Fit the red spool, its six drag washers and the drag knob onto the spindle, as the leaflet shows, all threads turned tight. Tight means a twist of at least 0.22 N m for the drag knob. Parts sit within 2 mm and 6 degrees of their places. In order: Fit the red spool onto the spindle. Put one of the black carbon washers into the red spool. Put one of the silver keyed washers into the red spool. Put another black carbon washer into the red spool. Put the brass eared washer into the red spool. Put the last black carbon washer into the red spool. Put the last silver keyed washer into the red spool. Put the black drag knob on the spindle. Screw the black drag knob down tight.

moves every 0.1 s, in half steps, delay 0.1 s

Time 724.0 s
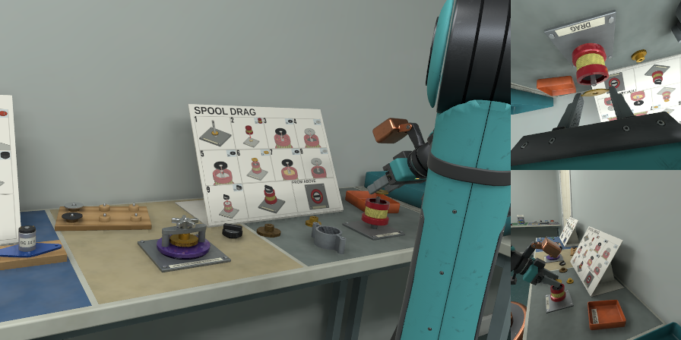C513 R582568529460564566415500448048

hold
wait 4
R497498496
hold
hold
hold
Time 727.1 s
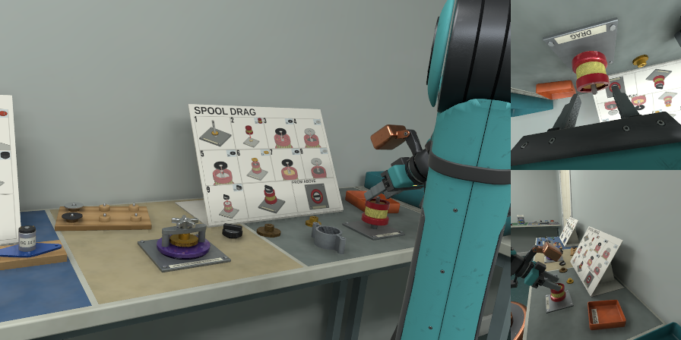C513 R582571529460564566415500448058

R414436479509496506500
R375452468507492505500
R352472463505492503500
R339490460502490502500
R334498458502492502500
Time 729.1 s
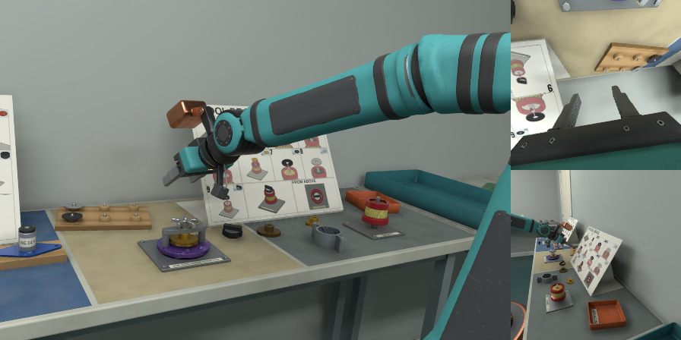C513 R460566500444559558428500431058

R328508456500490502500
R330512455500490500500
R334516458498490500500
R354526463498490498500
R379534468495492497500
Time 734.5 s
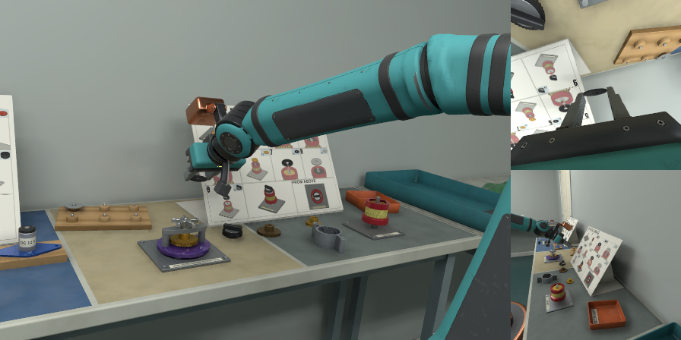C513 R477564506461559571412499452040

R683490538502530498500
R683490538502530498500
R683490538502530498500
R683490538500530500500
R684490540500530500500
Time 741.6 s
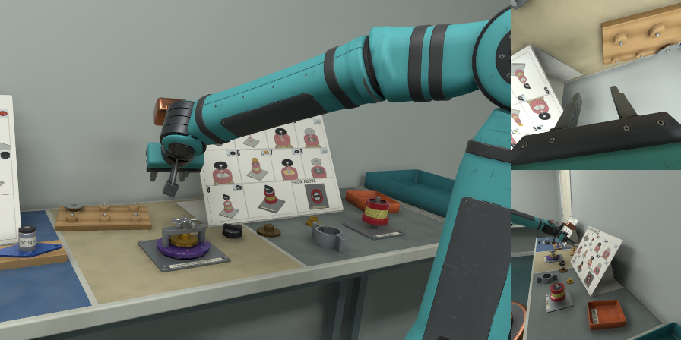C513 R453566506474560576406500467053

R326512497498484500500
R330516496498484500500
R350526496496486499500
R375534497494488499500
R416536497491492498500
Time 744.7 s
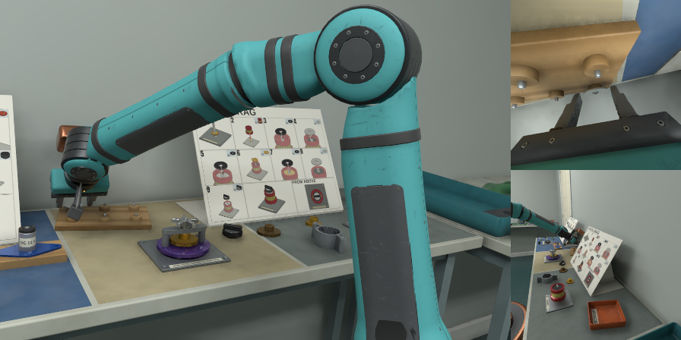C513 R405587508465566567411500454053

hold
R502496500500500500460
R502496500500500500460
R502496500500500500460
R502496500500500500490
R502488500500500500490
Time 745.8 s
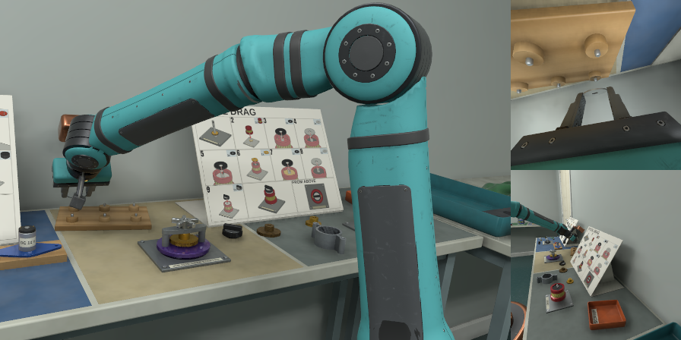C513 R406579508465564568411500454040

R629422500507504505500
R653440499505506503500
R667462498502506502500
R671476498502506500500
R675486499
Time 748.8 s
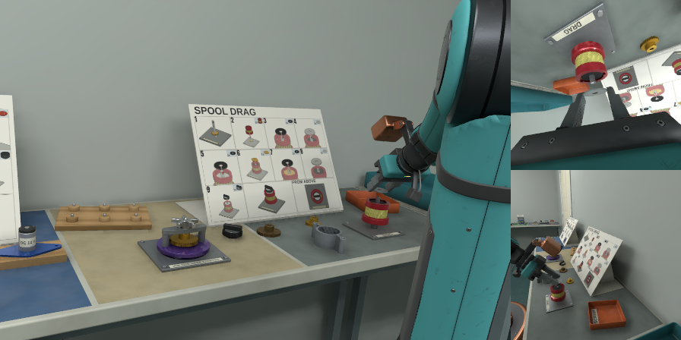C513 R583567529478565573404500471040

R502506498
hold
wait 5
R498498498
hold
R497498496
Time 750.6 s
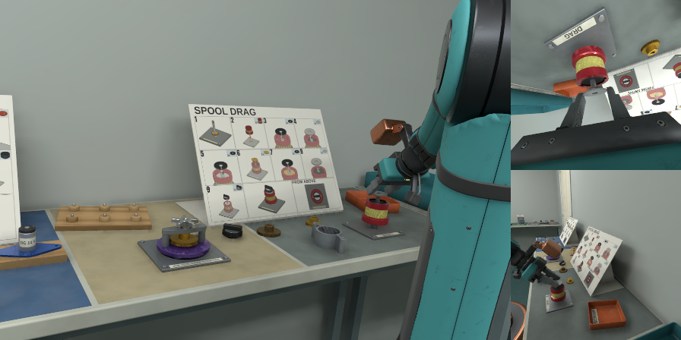C513 R582569529478566572404500471040

R502514498
R502514498
R502512498
hold
hold
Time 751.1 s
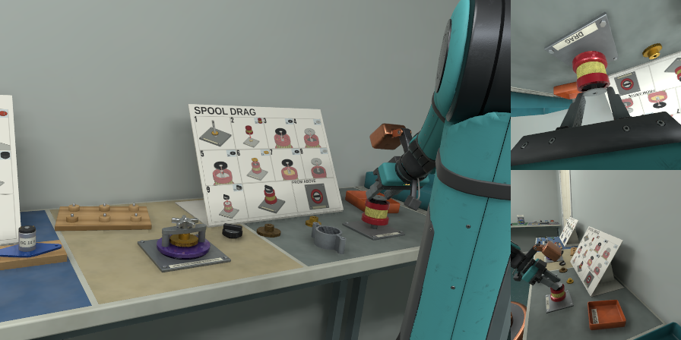C513 R583572529478566572404500471040

hold
hold
R500496498500500500513
hold
hold
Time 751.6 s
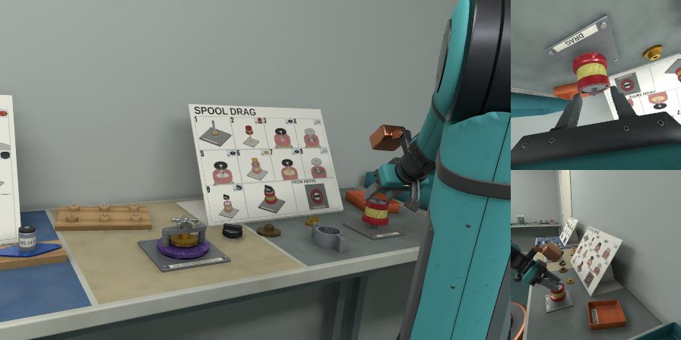C513 R583572529478566572404500471053

R500498498
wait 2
R498478498502500500500
R489456494504498501500
R458442482509492502500
R422444469509486502500
R389462455507482503500
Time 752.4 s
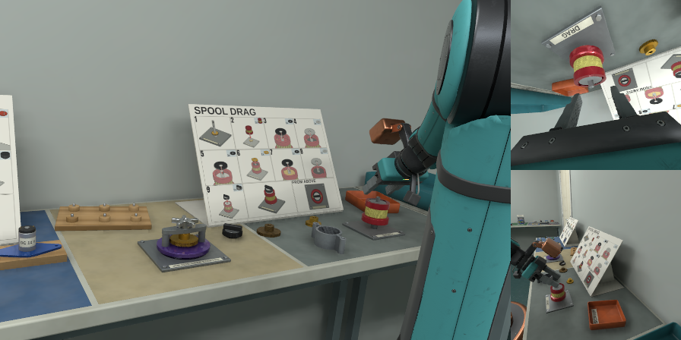C513 R580567528477564573405500470053

R371484449502478502500
R364502444500476502500
R364510444498476500500
R364516442498476500500
R364518442498476498500
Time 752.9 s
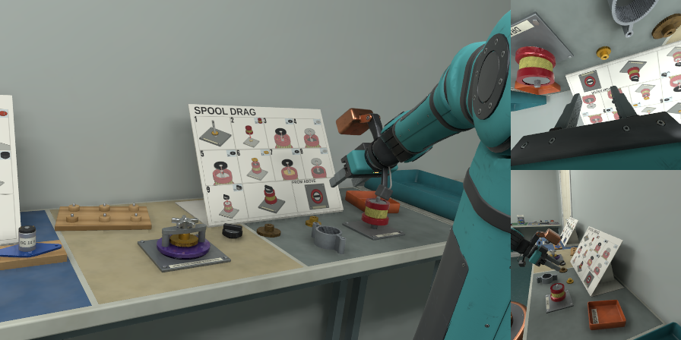C513 R555564519466562571410500456053

R364518442498476500500
R364518442498476500500
R364518442498474500500
R362518443496474499500
R364524442496474499500
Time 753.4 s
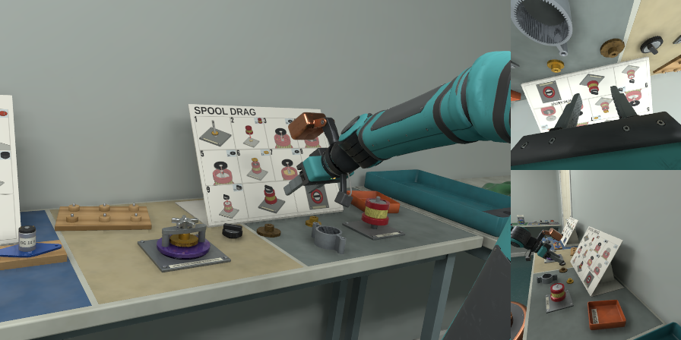C513 R528568507456564563418501442053

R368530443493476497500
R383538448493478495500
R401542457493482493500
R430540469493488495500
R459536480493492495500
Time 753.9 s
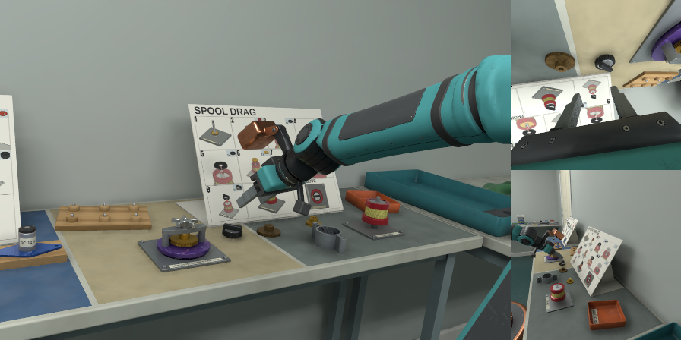C513 R502574497449568553428501430053

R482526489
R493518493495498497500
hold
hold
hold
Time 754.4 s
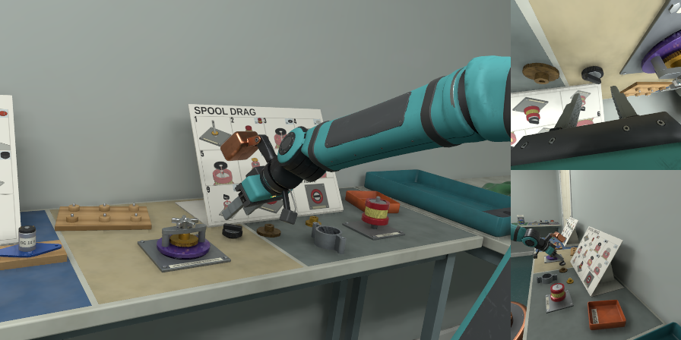C513 R497580494449571549431500428053

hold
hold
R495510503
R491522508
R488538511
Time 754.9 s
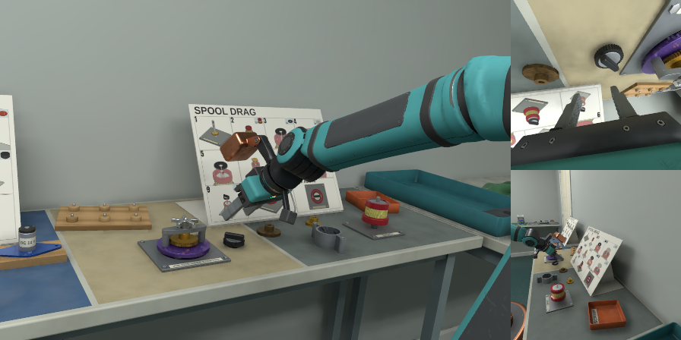C513 R497580494449571549431500428053

R489548508
R493546506
R498540500
R500524498
R502512498
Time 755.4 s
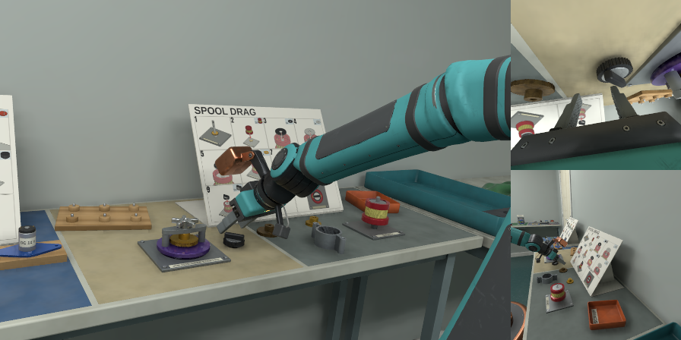C513 R495589496449571549431500428053

hold
hold
hold
R500488498
R501470496504498497500
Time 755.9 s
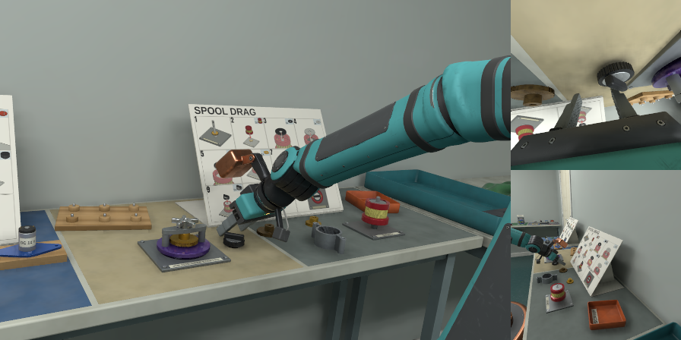C513 R495590496449571548430499428053

R504448479504492497500
R510438459502486498500
R514452440500482498500
R517472431500478498500
R514490440500480500500
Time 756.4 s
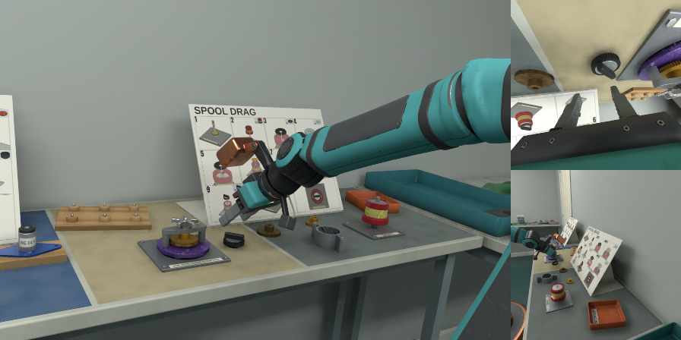C513 R496581490446572545436501423053

R511496455500484500500
R508498470
R504500481500494500500
R504498489
hold
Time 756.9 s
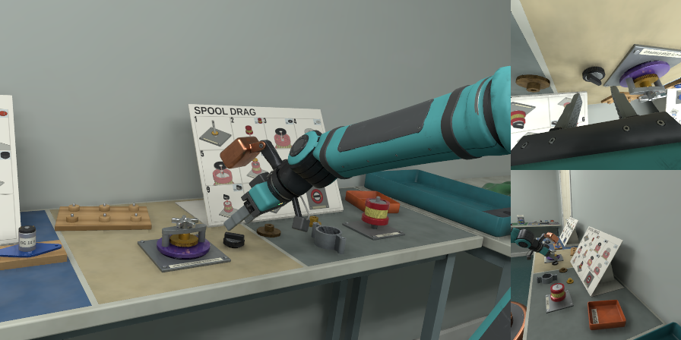C513 R498581482443572540443501418053

hold
R500498498
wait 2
R496508503
R491520506
R487536509
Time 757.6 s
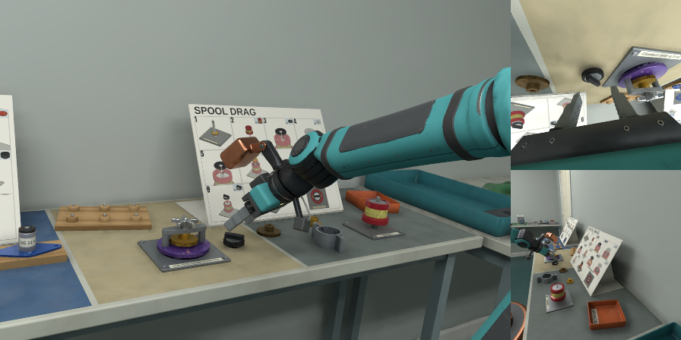C513 R498581481443571540444501417053

R489544506
R493544504
R498536500
R500524498
hold
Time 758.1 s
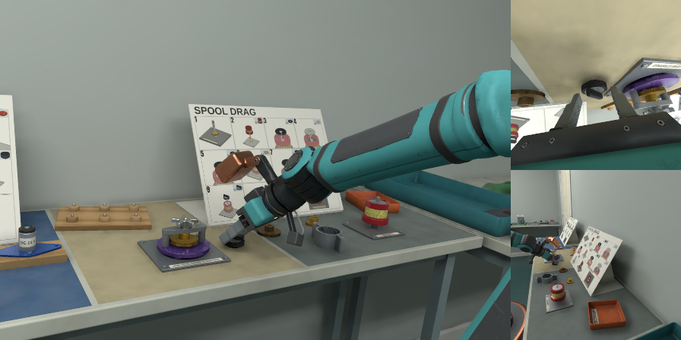C513 R496589483443572540444501417053

hold
hold
hold
R502498500500500498460
R502498500500500498460
R500498500500500500460
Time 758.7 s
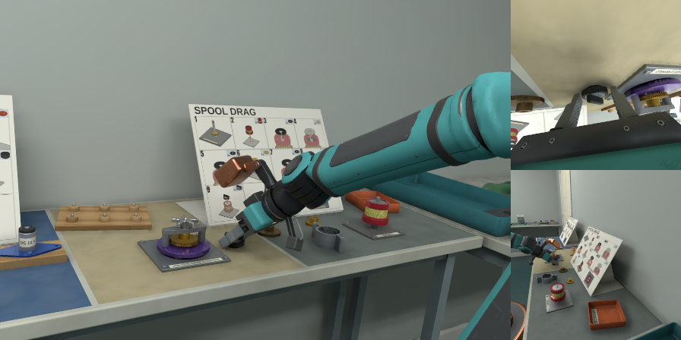C513 R496591483443572540444501417043

R500498498500500500490
R500494498500500500490
R502482498500500500490
R504464501500502502500
R516440509503508505500
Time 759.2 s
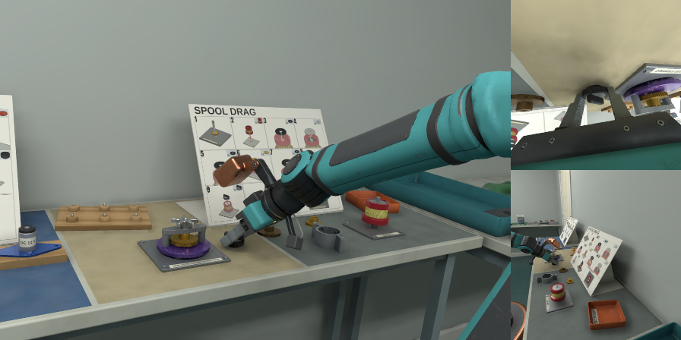C513 R496590483443572540444501417043

R537422523506516509500
R574414542508530509500
R609416561507544507500
R636428574505556503500
R649438582504564501500
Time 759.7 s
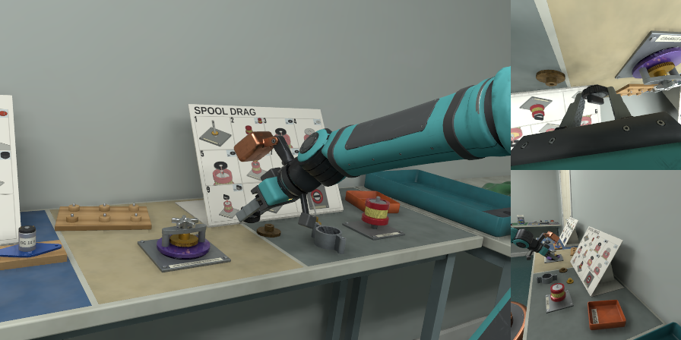C513 R505576489446568549433500426043

R658446584502568500500
R662450585502568498500
R664452585502568498500
R664452585502568498500
R664454583502568498500
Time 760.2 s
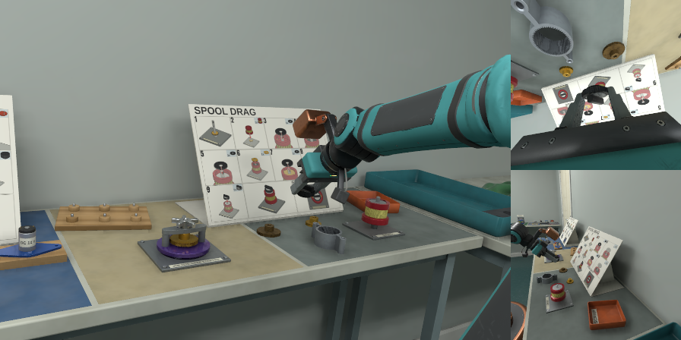C513 R537565506472567569407500463043

R666458582500568498500
R667468580500568498500
R663486577498566498500
R638514564493558497500
R605538546491544498500
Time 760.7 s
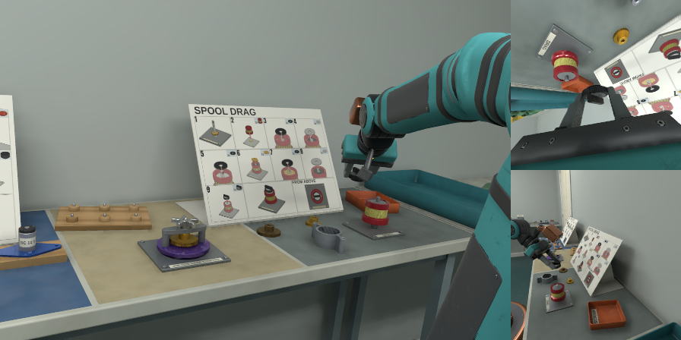C513 R570558523506568573400499509043

R565546528492528500500
R533542512494514499500
R513530503
R504520499498502500500
hold
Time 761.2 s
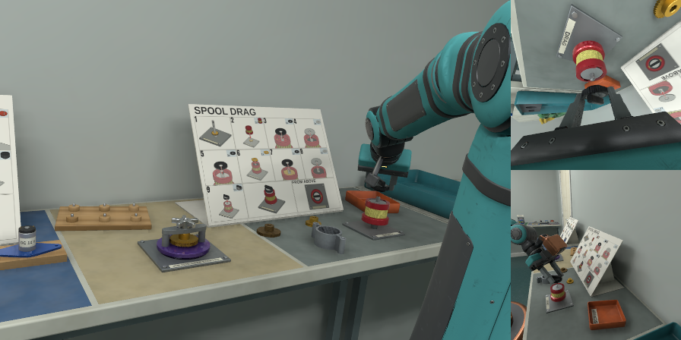C513 R583566529520572567404501528043

R500504498
hold
hold
hold
R500500498
R502504498
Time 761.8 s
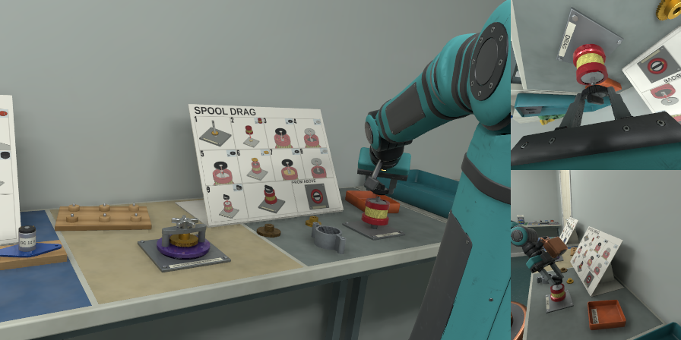C513 R583567529520572566404500529043

R502512498
R502518498
R500520498
R500518498
R500512498
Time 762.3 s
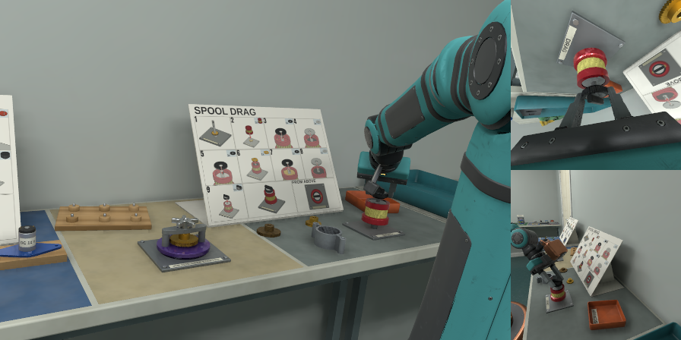C513 R584570529520572566404500529043

hold
hold
R500498498
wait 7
R500498498500500500513
hold
hold
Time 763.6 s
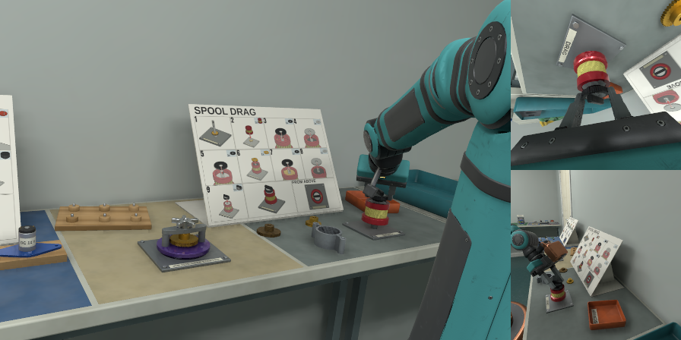C513 R583571529521572566404501529044

hold
hold
R502498498496498501500
R502500500490494502500
R500502500480486504500
R500500500471476508500
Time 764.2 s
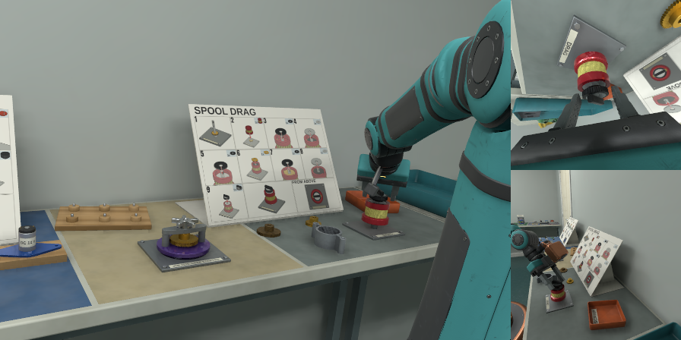C513 R584571529519574565404501527056

R498500500461468508500
R496498501455462509500
R495500497450460506500
R497500495448460505500
R496500493447460501500
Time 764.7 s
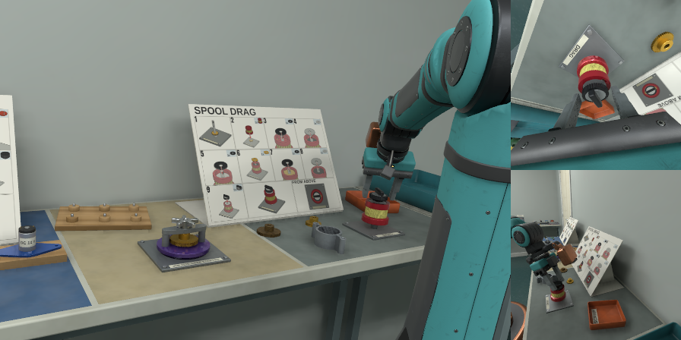C513 R583572529503591542400501504056

R498502492447460499500
R500502492452464496500
R500502492458468494500
R500500492468476494500
R500498492476484495500
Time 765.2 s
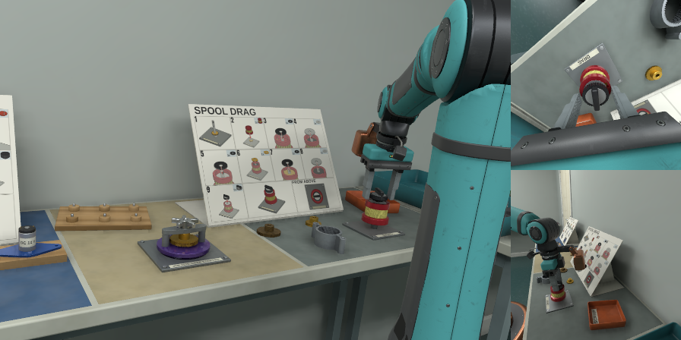C513 R583573528498600509403500477056

R501498494485490495500
R499498494491494498500
R499498496496496499500
hold
hold
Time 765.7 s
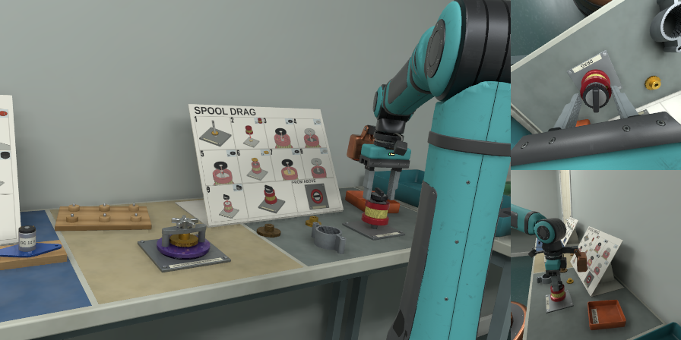C513 R583573527500600500404500471056

R500498498
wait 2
R500498498500500500460
R500498498500500500460
R498498498500500500460
R500498498500500500490
R500498498500510500490
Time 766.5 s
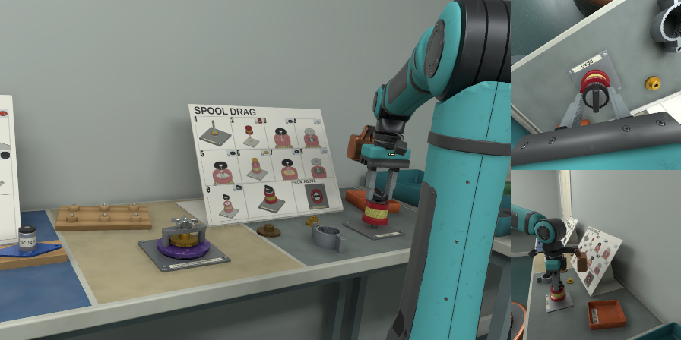C513 R583573527500600500404500471043

R500498498500550500490
R500498498500596500500
R500498498500628500500
R500498498500640500500
R500498498500644500500
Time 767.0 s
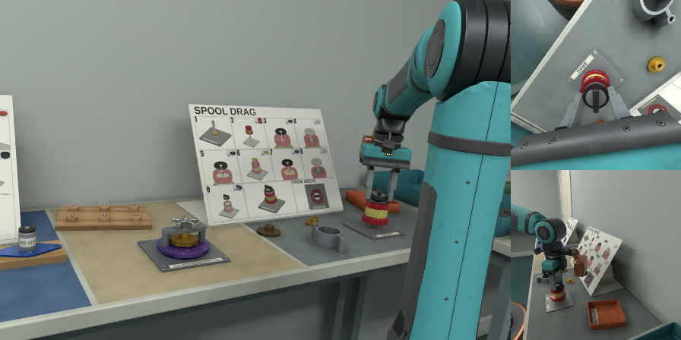C513 R583573527500600500401500512043

R500498498500646500500
R500498498498646500500
R500498498498646500500
R500498498498646500500
R500498498500648500500
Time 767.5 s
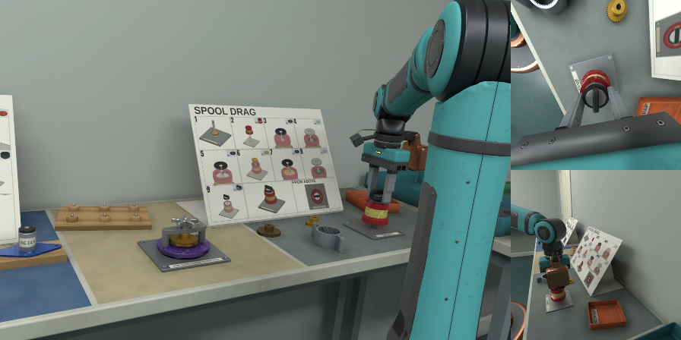C513 R583573527499600500460500592043

R500498498500648500500
R500498498498646500500
R500498498498646500500
R500498498498646500500
R500498498498646500500
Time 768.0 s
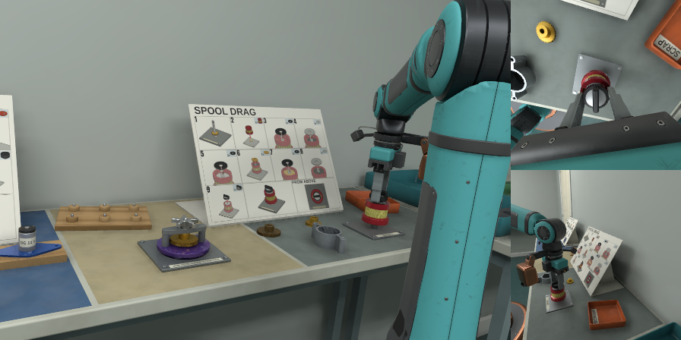C513 R583573527500600500560500580043

R500498498498636500500
R500498498500596500500
hold
hold
hold
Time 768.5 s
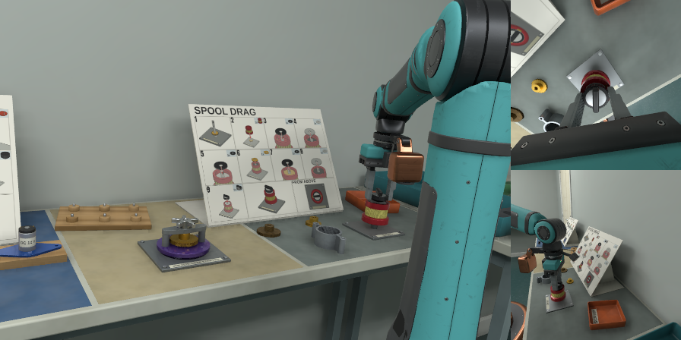C513 R583573527500600500599500511043

hold
R500496498500500500511
hold
hold
R500498498
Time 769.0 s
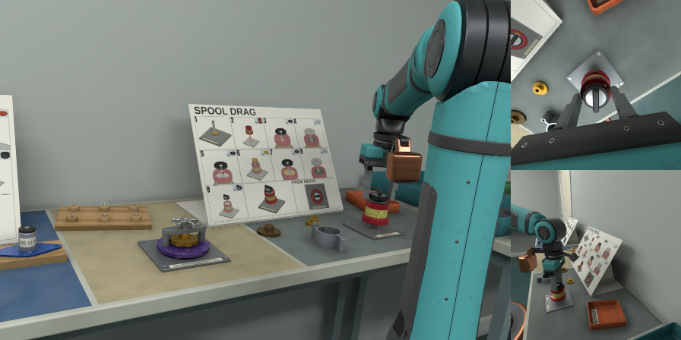C513 R583573527500600500600500509054

hold
R500498498500472500500
R500498498500426500500
R500498498500386500500
R499498496500364500500
R497496496500356500500
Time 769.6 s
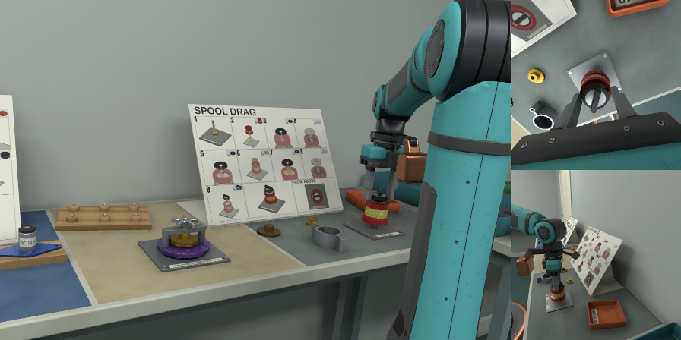C513 R583573528500600500592500540054

R497496496500354500500
R500496498500354500500
R500498498500354500500
R500498498500354500500
R500498498502354500500
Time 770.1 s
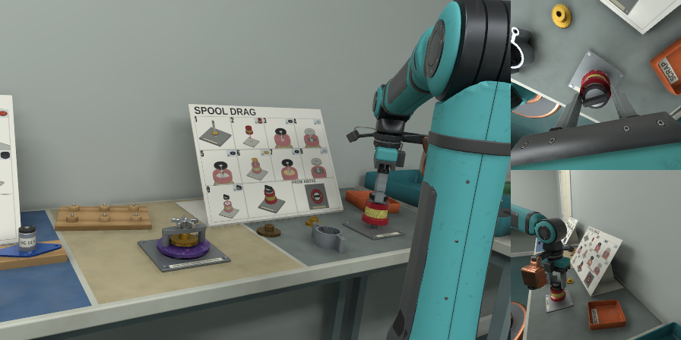C513 R583573528500600500512501599054

R499498496502354502500
R499498496500354502500
R499498496500354500500
R500498498500354500500
R500496498502354500500
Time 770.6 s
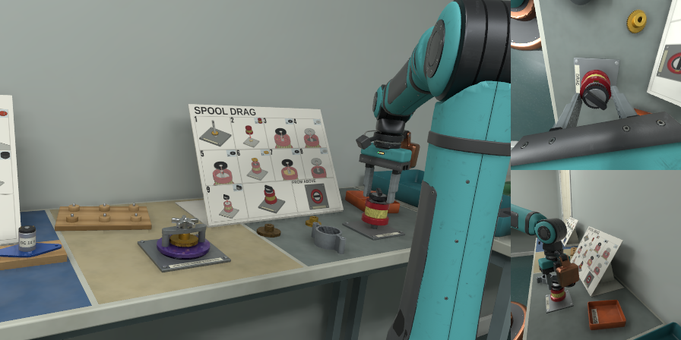C513 R583573527500600499420500560054

R500496498502354502500
R500496498500354502500
R500498498500354500500
R500498498500354500500
R500498498500354500500
